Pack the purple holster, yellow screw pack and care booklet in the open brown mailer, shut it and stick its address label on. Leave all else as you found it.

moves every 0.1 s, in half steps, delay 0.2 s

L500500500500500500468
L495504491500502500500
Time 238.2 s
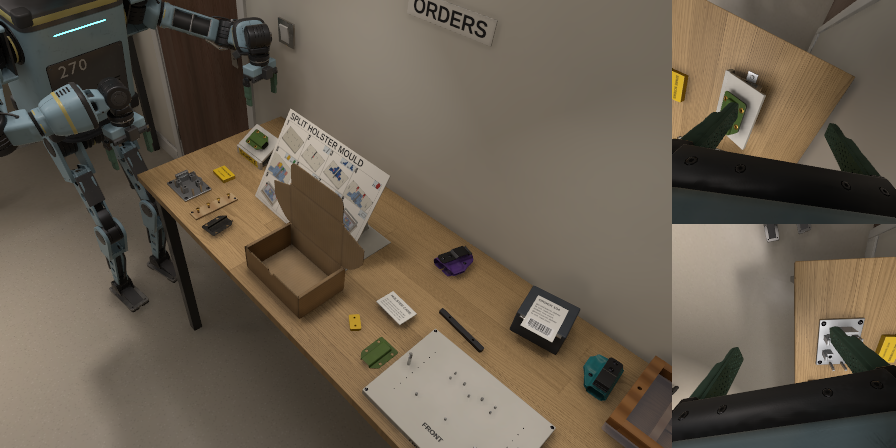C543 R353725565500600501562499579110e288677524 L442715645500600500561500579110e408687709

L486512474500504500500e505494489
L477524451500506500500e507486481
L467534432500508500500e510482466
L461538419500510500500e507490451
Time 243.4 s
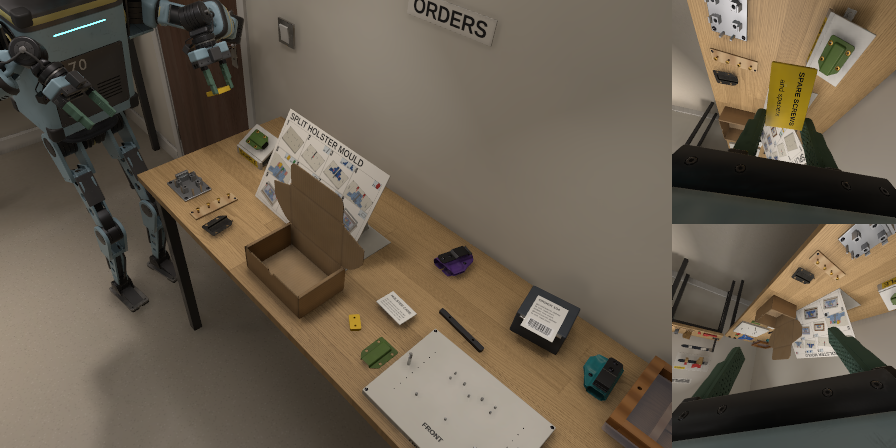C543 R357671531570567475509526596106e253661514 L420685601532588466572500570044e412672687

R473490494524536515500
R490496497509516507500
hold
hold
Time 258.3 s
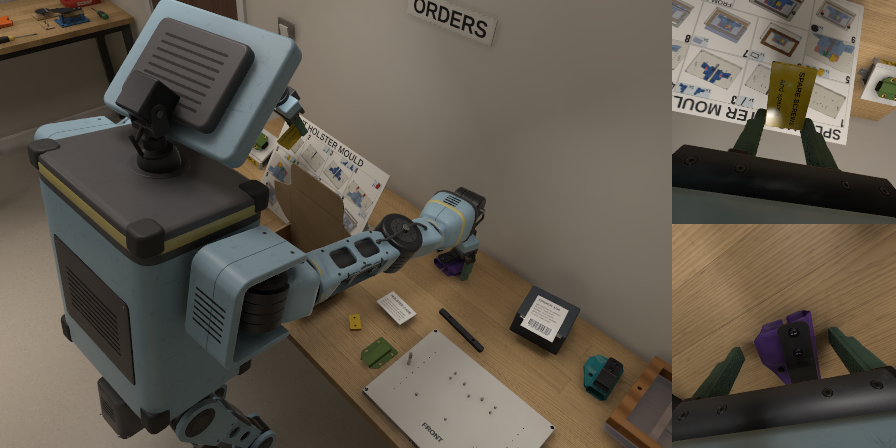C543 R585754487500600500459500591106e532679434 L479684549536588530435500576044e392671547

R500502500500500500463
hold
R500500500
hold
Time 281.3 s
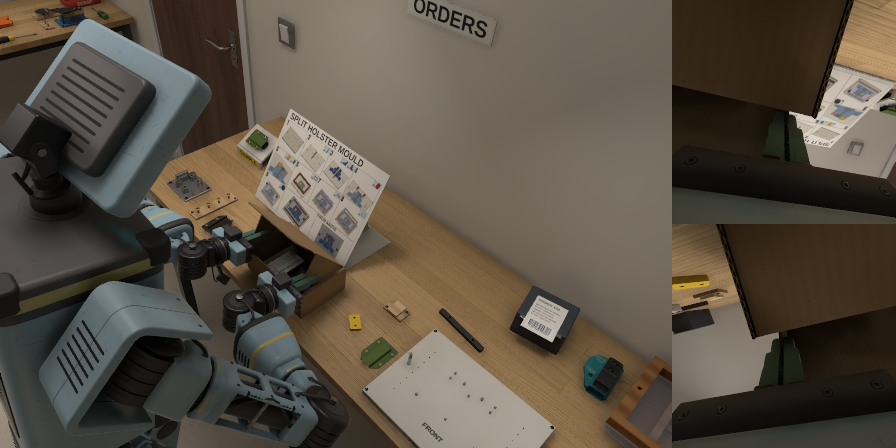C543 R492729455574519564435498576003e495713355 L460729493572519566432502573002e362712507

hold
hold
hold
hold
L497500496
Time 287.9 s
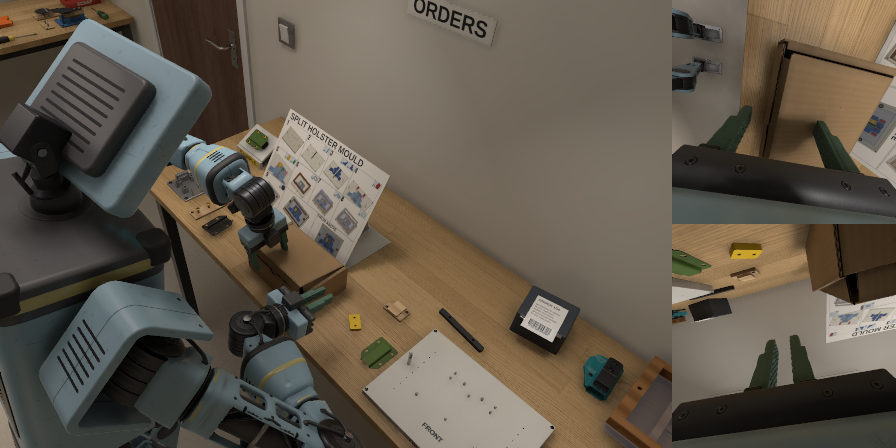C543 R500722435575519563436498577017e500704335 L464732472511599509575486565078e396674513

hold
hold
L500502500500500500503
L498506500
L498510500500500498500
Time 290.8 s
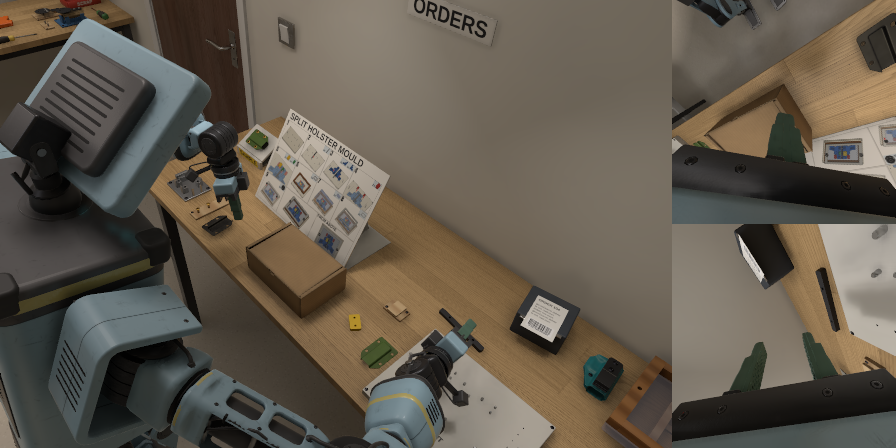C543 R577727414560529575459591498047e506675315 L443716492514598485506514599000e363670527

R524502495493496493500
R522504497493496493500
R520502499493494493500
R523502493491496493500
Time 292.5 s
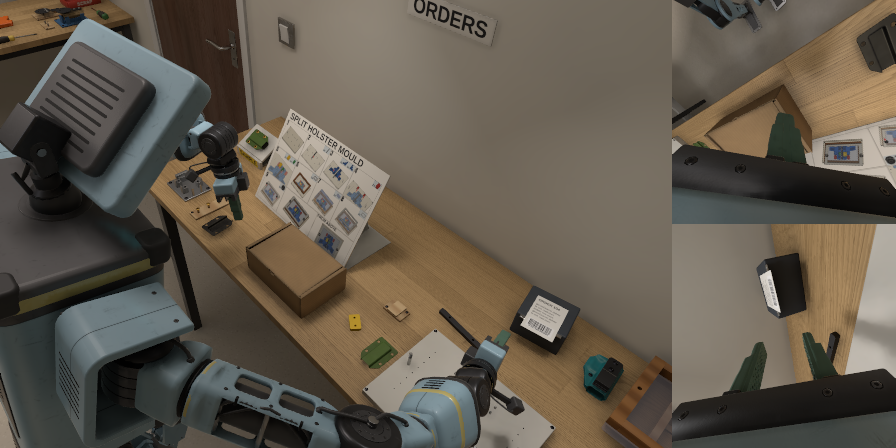C543 R595730409557534575480594473047e511673326 L443716492514598485506514599000e364670527

B536481500
R502502502 B527485499
B512493499
hold
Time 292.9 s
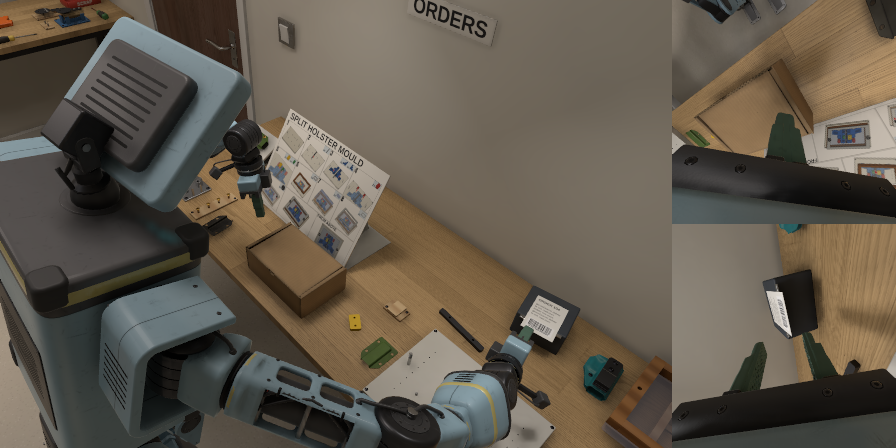C543 R611731413557534575479594473047e526673330 L459716496514598485506514599000e379670531

hold
hold
hold
hold
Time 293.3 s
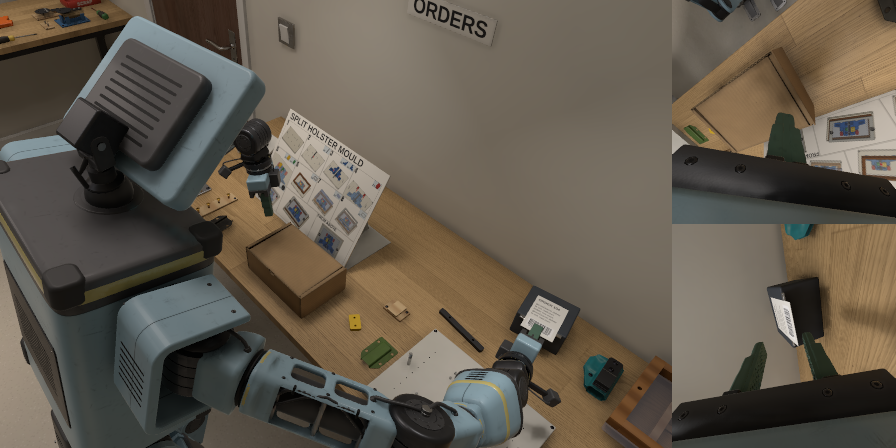C543 R613729413557534575480594473047e529673330 L461716496514598485506514599000e382670531

hold
hold
hold
hold
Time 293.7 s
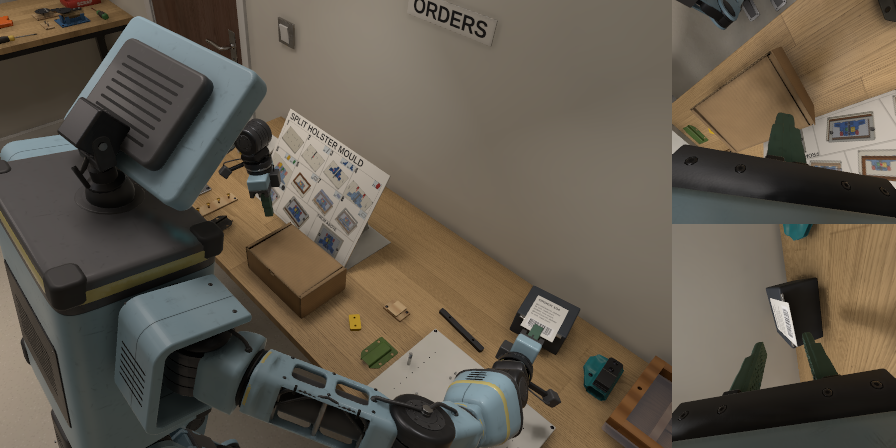C543 R614730413557534575479594473047e529673330 L462716496514598485506514599000e382670531

R512508513
R524514525
R531518532500502500500
R531518532
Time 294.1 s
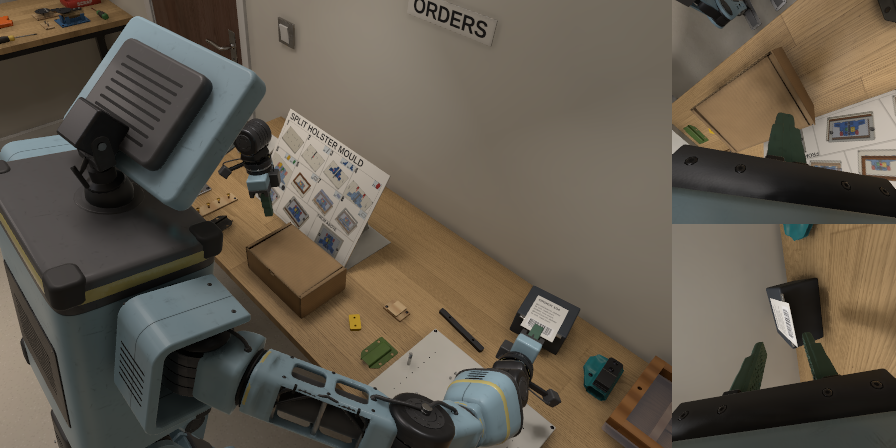C543 R615731414557534575479594473047e530673332 L462716496514598485506514599000e382670531

R526516531
R522510525
R512506515
hold
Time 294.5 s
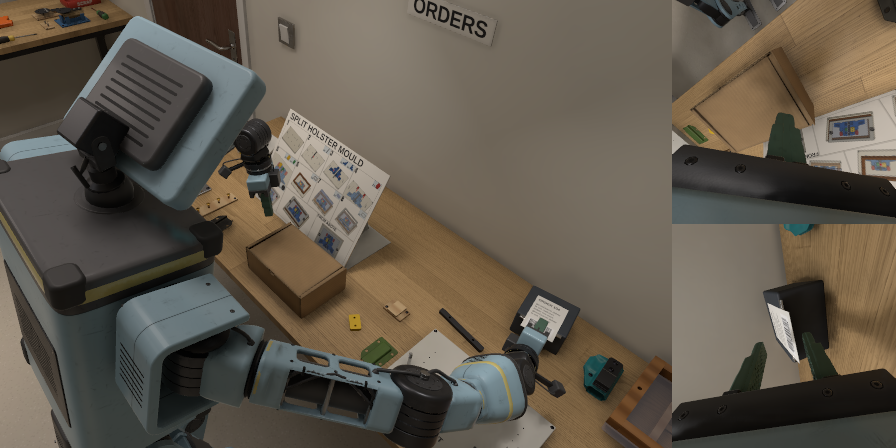C543 R621735421558534574479594473047e532676346 L462716496514598485506514599000e382670531

hold
R500500500500500500460
R500500500500500500460
R500500500500500500460
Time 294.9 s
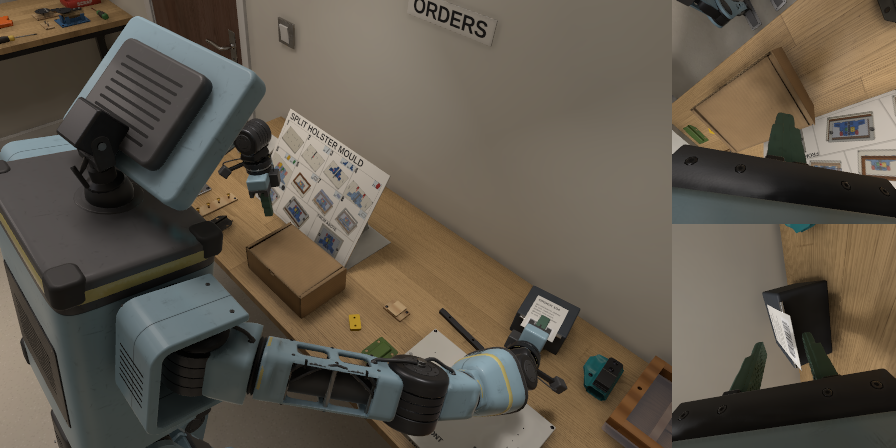C543 R622735423558534574479594473047e532677350 L462716496514598485506514599000e382670531

hold
hold
hold
R500496500
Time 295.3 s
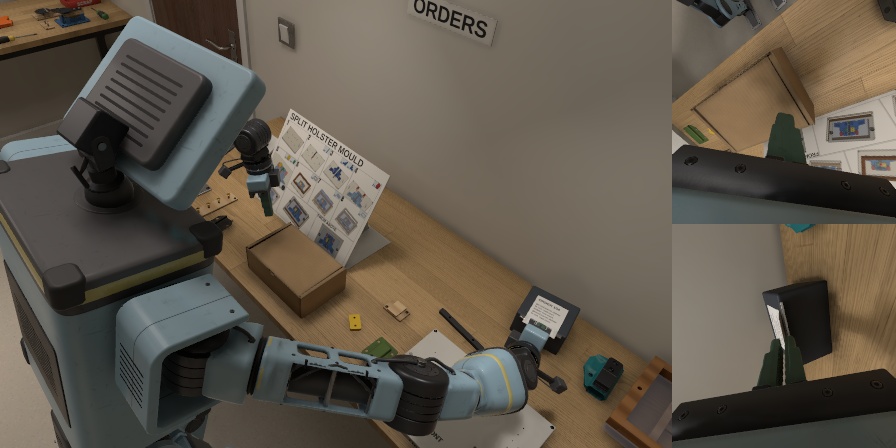C543 R622735423558534574479594473005e532677350 L462716496514598485506514599000e382670531

R503482504
R505468505
R505456505
R503450504
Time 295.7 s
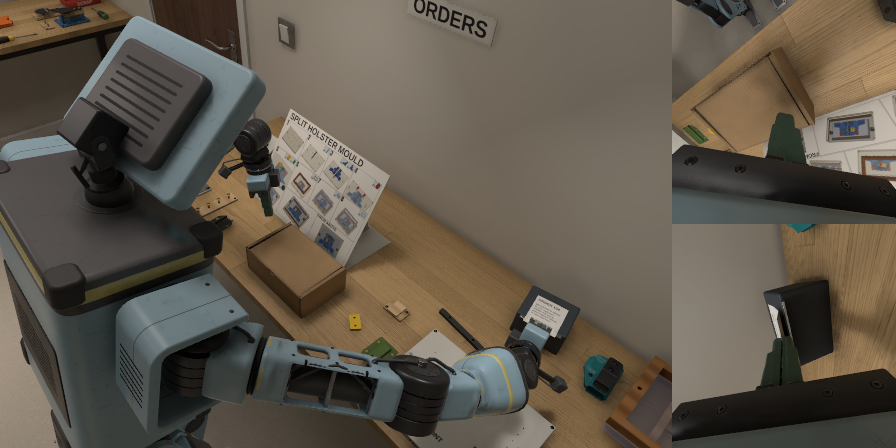C543 R622734423558534574479594473000e532676349 L462716496514598485506514599000e382670531

R500438500
R495432497
R495438495
R495452495
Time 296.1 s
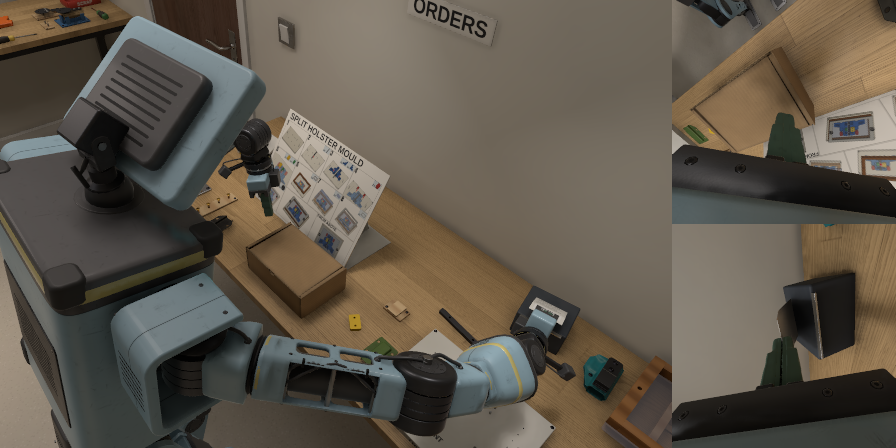C543 R623722424558534574479594473000e534668346 L462716496514598485506514599000e382670531

R497474496
R500490498
hold
hold
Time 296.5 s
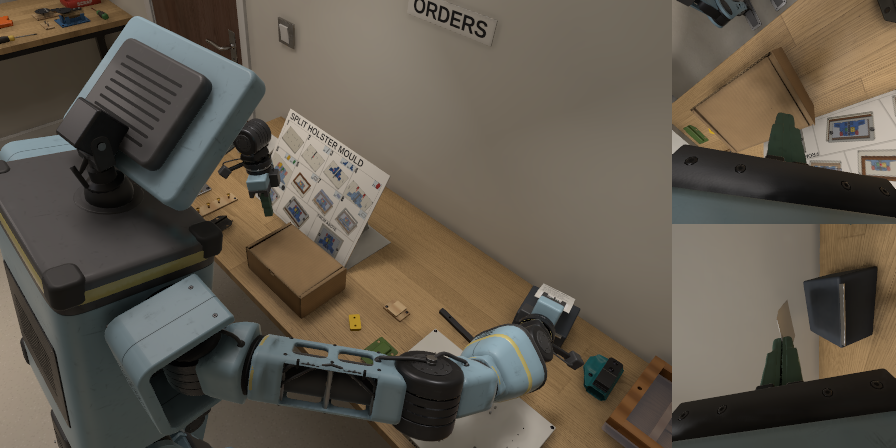C543 R622712423558534574479594473000e533660341 L462716496514598485506514599000e382670531

hold
hold
Re501490508
hold
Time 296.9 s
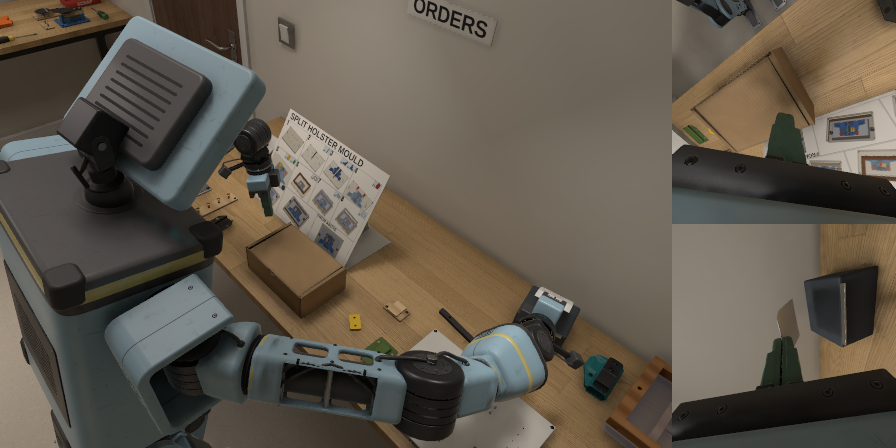C543 R622712423558534574479594473000e533660341 L462716496514598485506514599000e382670531

Re502484512
Re504482514
R498498502e502480512
R481502507495498505500e499482496
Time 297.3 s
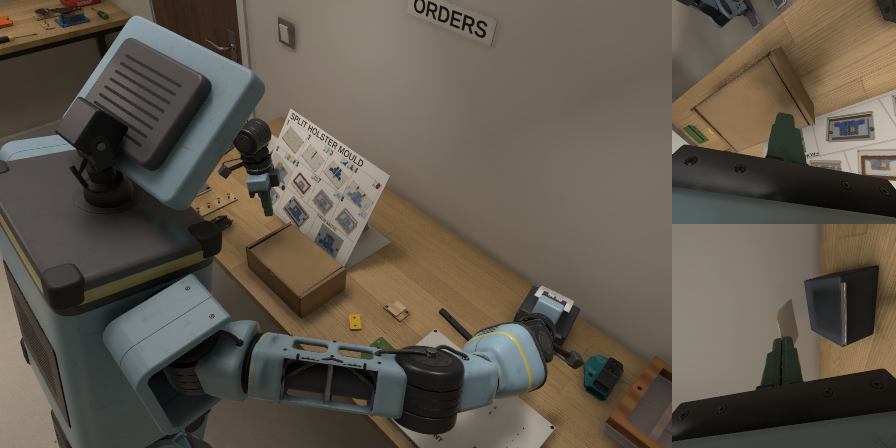C543 R622712423558534574479594473000e534658343 L462716496514598485506514599000e382670531

R461494513491496507500
R433496523484494512500
R414494532478492515500
R431496526483494510500
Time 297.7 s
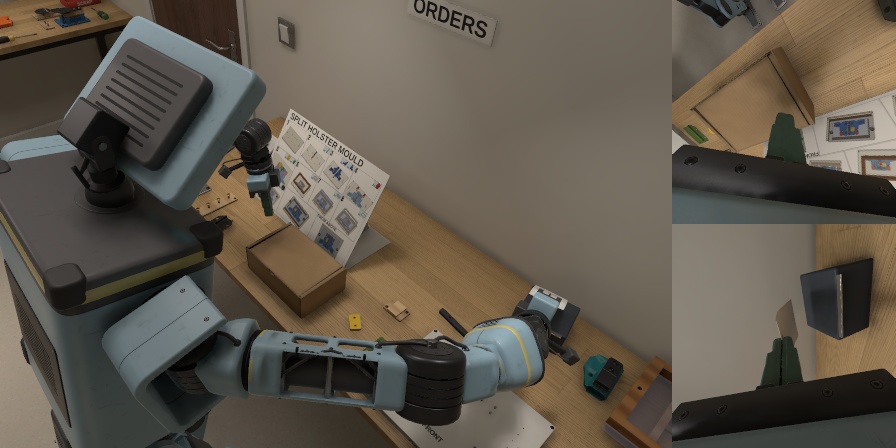C543 R620711424556537574478593471000e534653342 L462716496514598485506514599000e382670532

R457500514491496505500
R473504508493496505500
R477498509495496505500
R477496509496498503500
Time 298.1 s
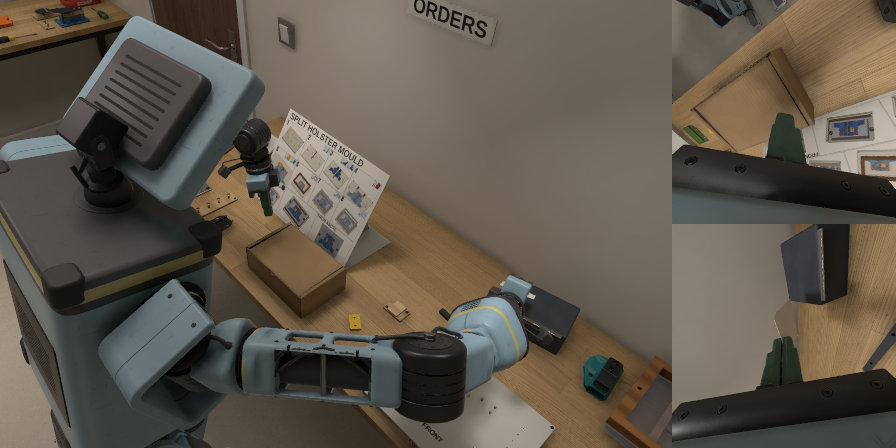C543 R604710429550550571472586458000e532645339 L462716496514598485506514599000e382670531

R477498509494498503500
R477502507495496505500
R475498509495496505500e497486505
R471500508493496505500e497496494
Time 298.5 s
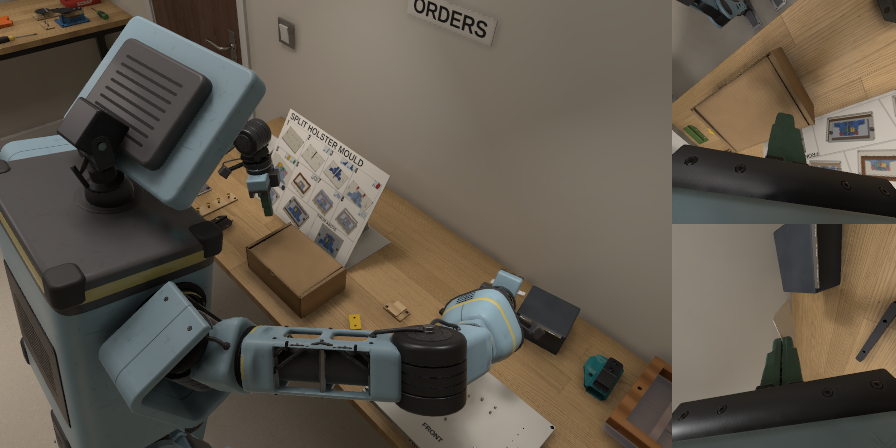C543 R599710431546555569470583454000e532641340 L462716496514598485506514599000e382670532

R440498522491488507500e499512480
R408502533489482512500e498520474
R396490540493476509500e499524476
R393502541495472507500e502534482
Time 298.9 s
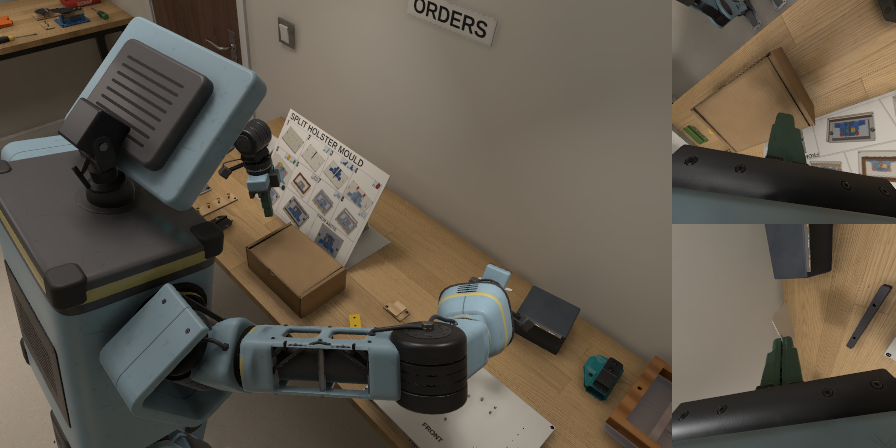C543 R590711434540561568469579447000e531641339 L462717496514598485506515599000e382671532

R393508541501468504500e502540484
R395500543506466503500
R393504541510464503500
R391506541512462502500
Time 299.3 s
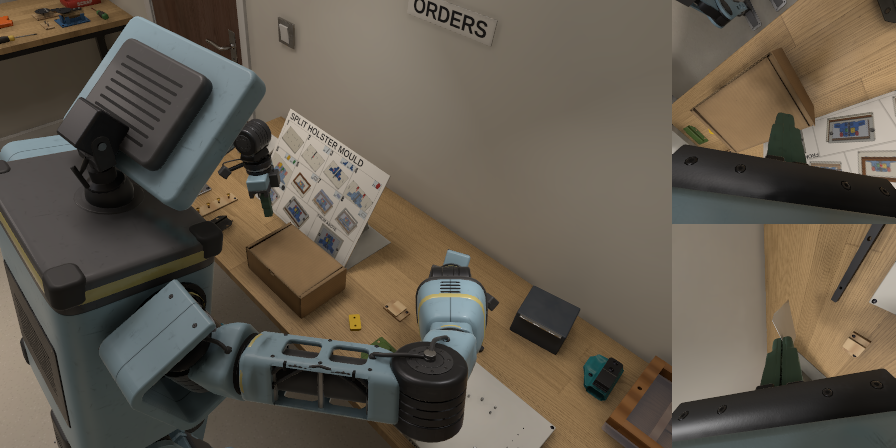C543 R567710443523565573477576439000e531647334 L462716496514598485506514599000e382670531

R391504541512460502500
R391504541512460502500
R391506541514460500500
R390506539514460500500
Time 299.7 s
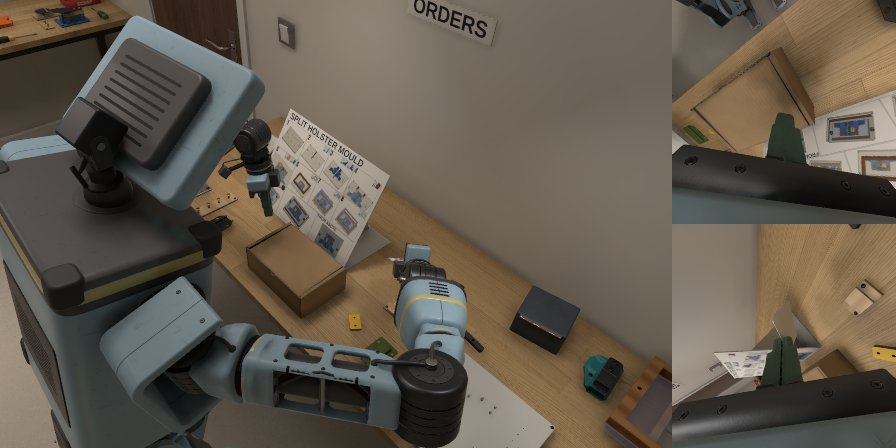C543 R543711452500559581493581442000e532652335 L462716496514598485506514599000e382670531

R392506537512460502500
R392504537514460502500
R392506537514460500500
R392506535512460500500
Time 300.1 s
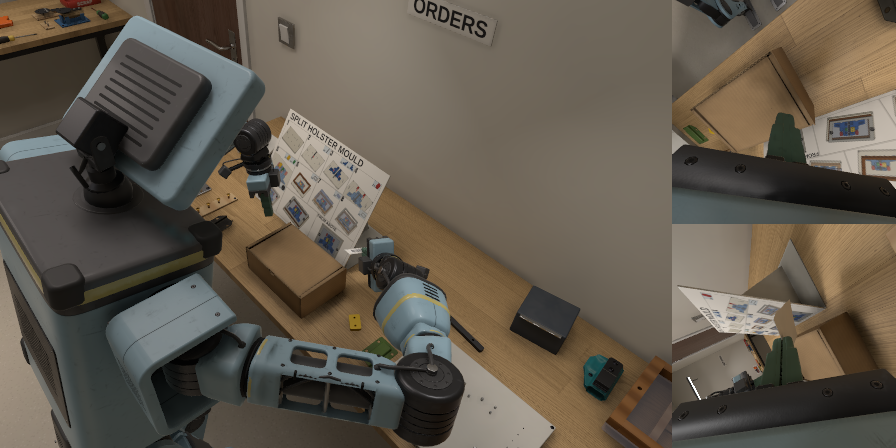C543 R519712461474550582508586450000e533663341 L462716496514598485506514599000e382670531

R394504535512462500500
R400508534512464500500
R423524525508472501500
R452538515502482498500 L502502498
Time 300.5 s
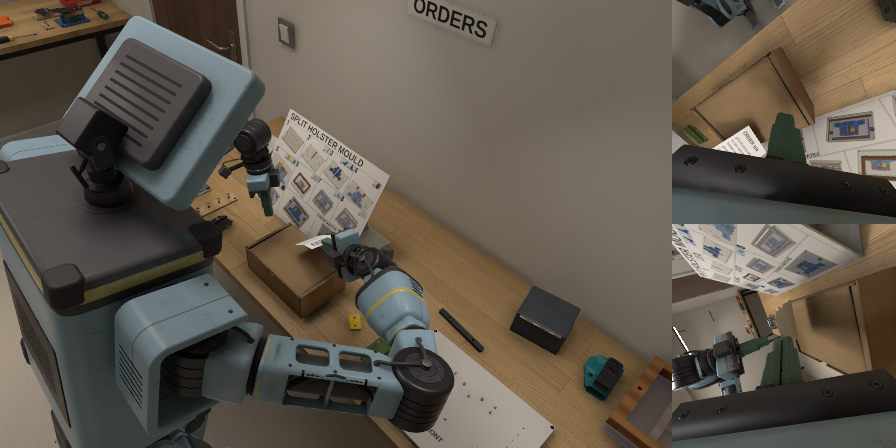C543 R495713468450542576521591463000e533674351 L462716496514598485506514599000e382670531

R482544502495490493500 L512512486
R503548492486496486500 L523522475
R509546489477500479500 L534532465
R509540491472502475500e514426541 L541538458
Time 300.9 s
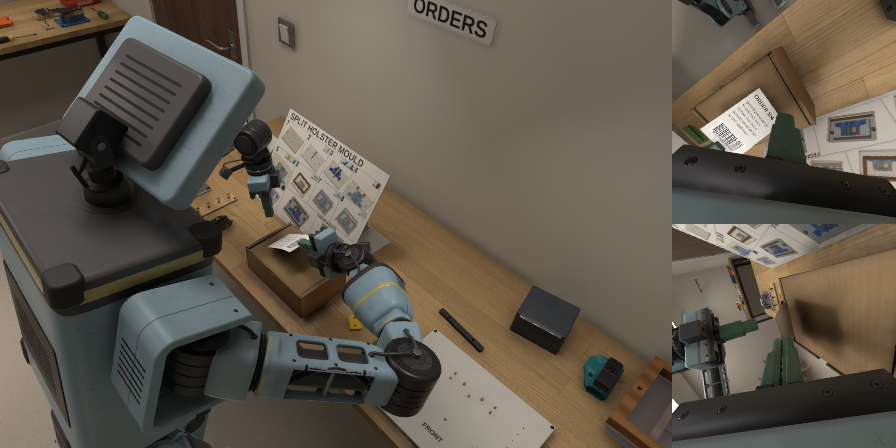C543 R483720472439542568528591469000e531682360 L463717495514598485506514599000e384671531

R507536493470502476500 L541546458
R505532495473500477500 L534548465
R504518499484500484500 L519542479
L507538493500500500500
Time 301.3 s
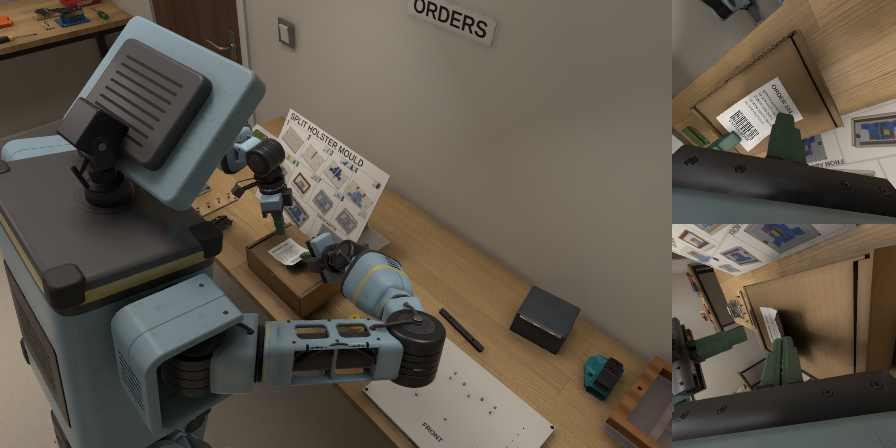C543 R484729470448563558542577453000e533669368 L471725486514598485506514599000e394676528

L502532498
R502508498 L502522502
L500510502
hold
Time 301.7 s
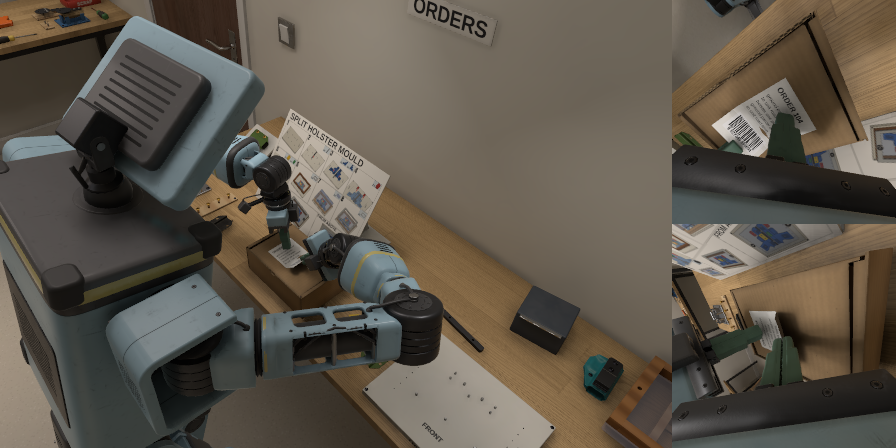C543 R485731470452570553547571448000e533664372 L474734483514598485506515599000e397680525

hold
hold
R502500502500500500500
hold
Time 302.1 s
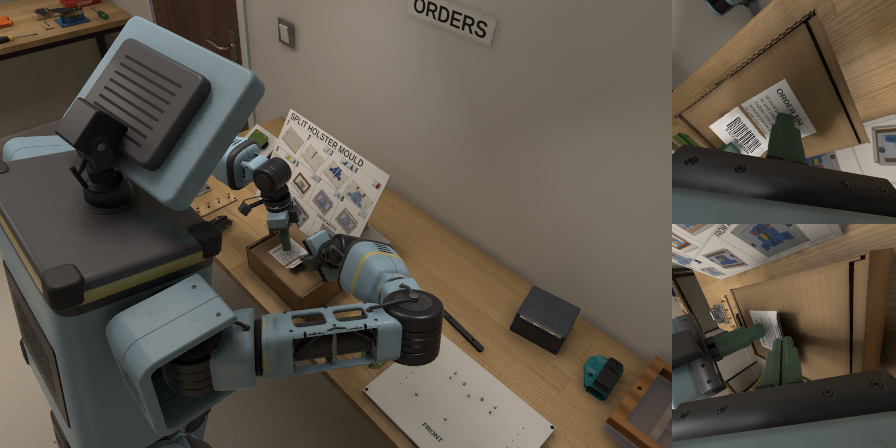C543 R484731470453570554548571449000e533664372 L474735483514598485506514599000e397681525

hold
R502502500
R500500500500500500500
hold
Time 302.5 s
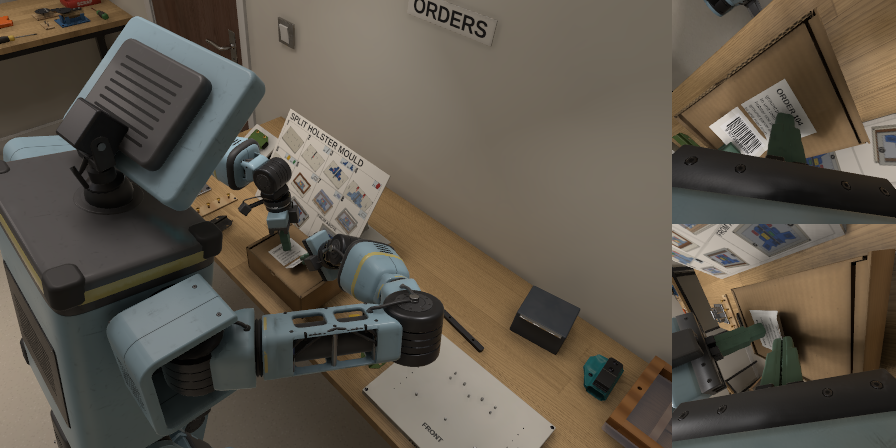C543 R484731470453570554548572449000e533664372 L474735483514598485506514599000e397681525

hold
hold
R502500500500500500512
hold
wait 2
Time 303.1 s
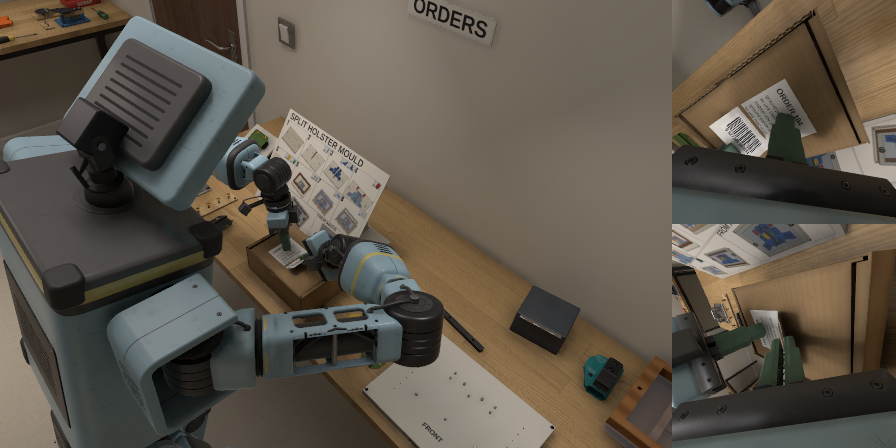C543 R484731470452569554548572450011e533664371 L474735483514598485506515599000e397681525

R504498497498500500500
R511490488494502501500
R519478479496502501518
R526462470
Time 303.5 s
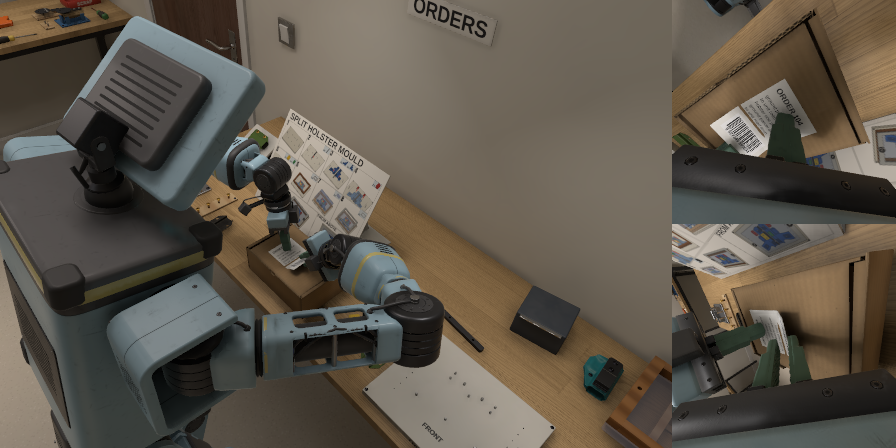C543 R485730469452570553548571449012e533664371 L474735483514598485506515599000e397681525

R530448466
R537430459
R538422456 L500502500
R531432463 L503492495
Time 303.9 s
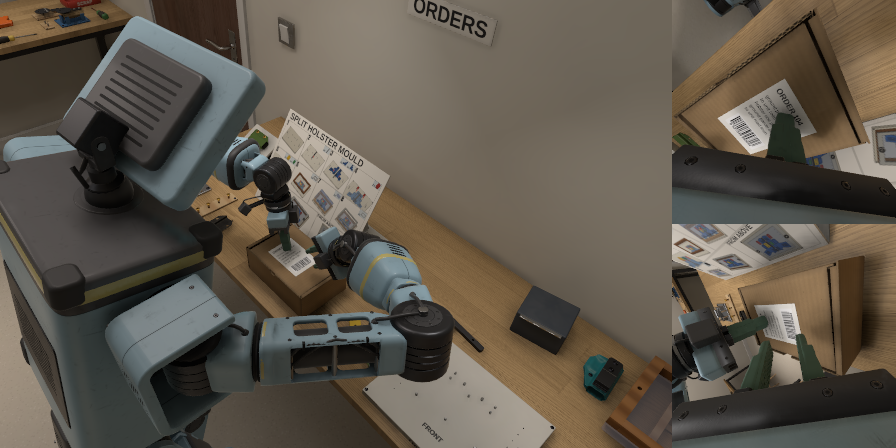C543 R491721463453571553547571448030e534660363 L474735483514598485506515599000e396681525

R523454475 L512482486
R512476486 L526484472
L533496463
L523512473
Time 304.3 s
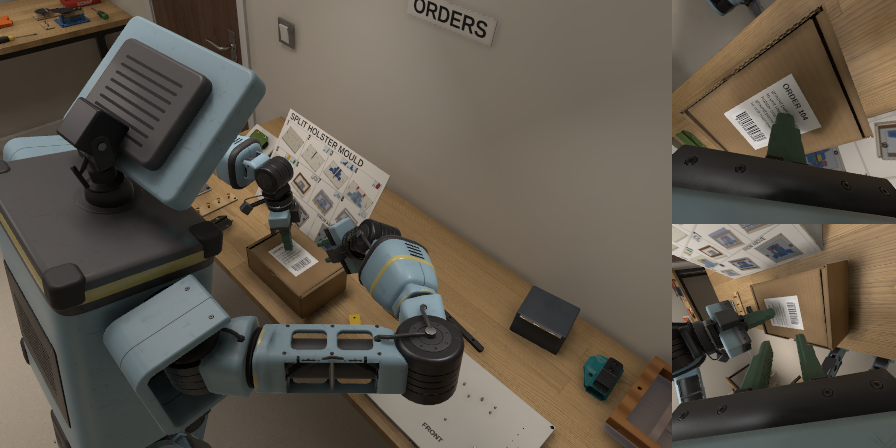C543 R498707455453571553547571448030e535654351 L476732481514598485506514599000e398680525

L511520488
L502516498
L500508500
hold
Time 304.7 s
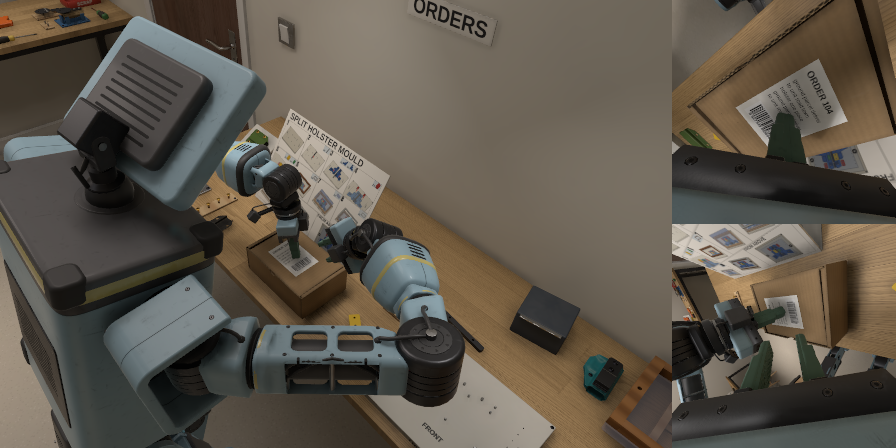C543 R498707455453571553547571448030e535654350 L480735476514598485506514599000e404682521

L500502500
L505492495
L512482486
L524484470
L531498463
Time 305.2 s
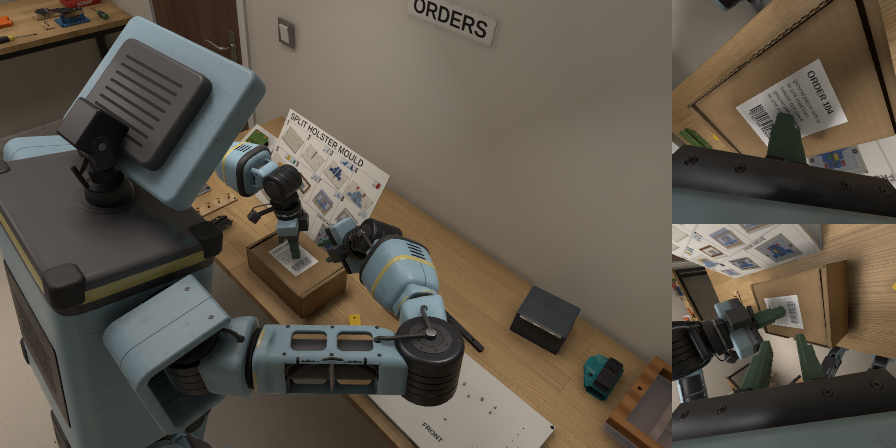C543 R498707455453571553547571448030e535654350 L480734476514598485506514599000e405682521

R500500500 L525512472
L511520488
L502516498
hold
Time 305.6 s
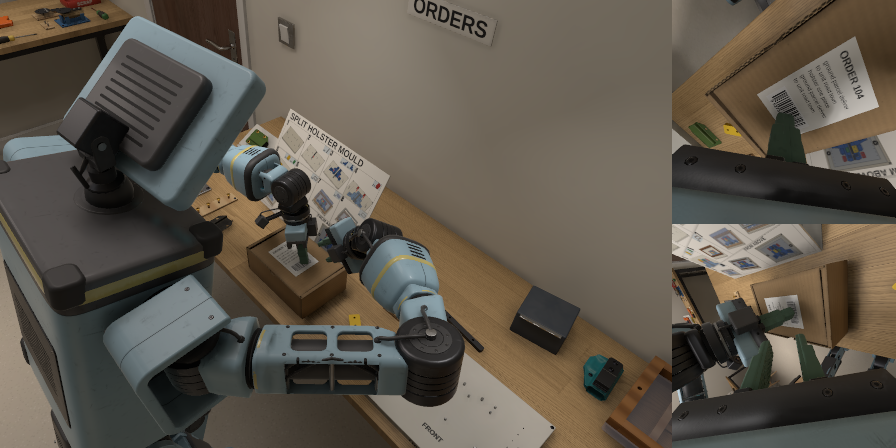C543 R498707455453571553547571448030e535654350 L486733470514598485506514599000e412682517

L500506500
hold
hold
R507492479500500500540 L500482500
R516482453500500500540 L496456503500500500540e499474510
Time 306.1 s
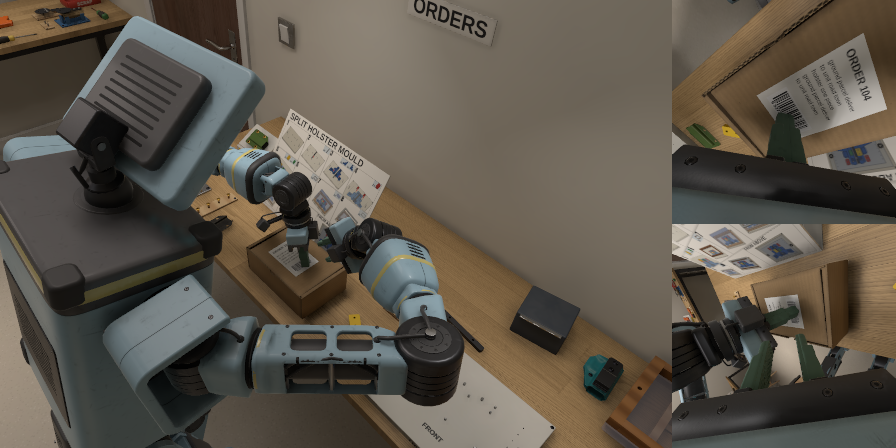C543 R498707455453571553547571448030e535654351 L486735469514598485506514599000e412683517

R524472424500500500540 L478432515500500500540e483460523
R528468407500500500536 L456424530500500500540e462460533
R523470420 L435432545500500500540e437466543
R517480443 L421450555498500500540
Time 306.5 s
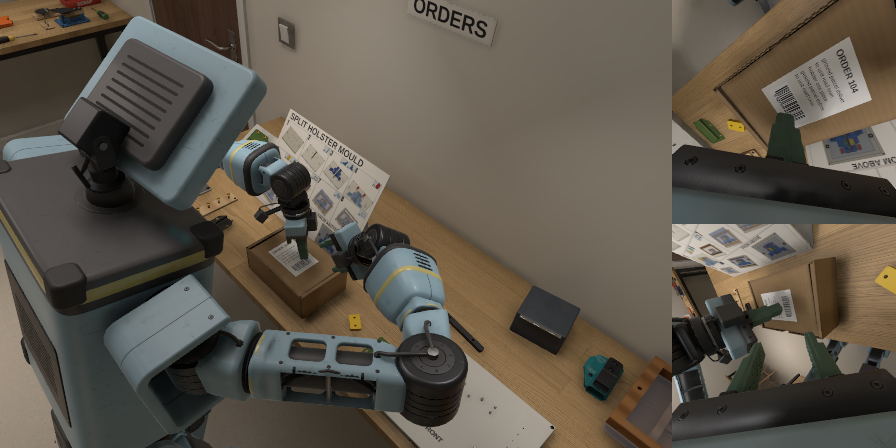C543 R501704446453571553547571448059e533654340 L484726471514598485506514599000e411678519

R508490473 L416458562498500500540
R503498492 L415458560500502502540
L415458560500502502540
L419460557500500500540
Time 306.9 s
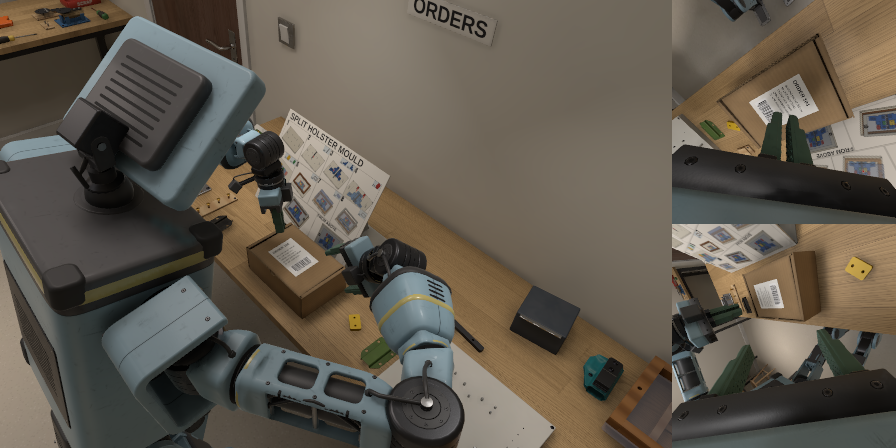C543 R505699432453571553547571448080e529654326 L468713482515598484506515599014e394672528

L434468545500500500537
L454476531
L478488515
L495496507500500502500
